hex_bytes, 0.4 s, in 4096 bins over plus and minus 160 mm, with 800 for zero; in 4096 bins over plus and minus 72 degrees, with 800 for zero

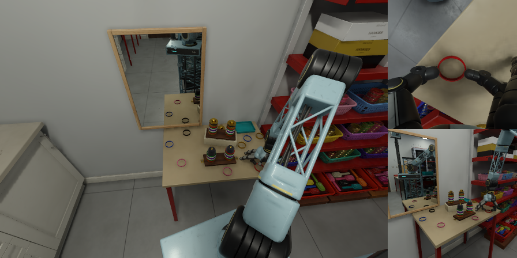R 422 941 596, -1 100 0, -74 -1 67, 47, tips 0 -37 162, 30 117 163, 0 33 162, -30 117 163. Base. Camera 955, 0 71 71, 100 0 0

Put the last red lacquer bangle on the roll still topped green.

80880F6A3800800800C998008237D98007EB8168007DC7DE8007DD817800800800
